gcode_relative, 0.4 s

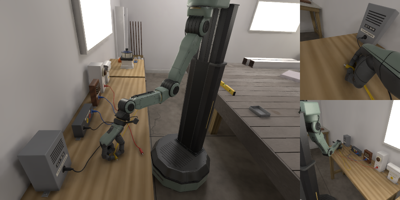R 747 138 -2, 2 34 -94, 100 -5 0, 0, tips 22 42 128, 25 67 130, 8 54 76, -13 52 68. Base. Camera 965 644 627, -56 -67 -49, -78 62 4

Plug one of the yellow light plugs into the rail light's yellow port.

G91 G1 X0.2 Y0.4 Z2.6
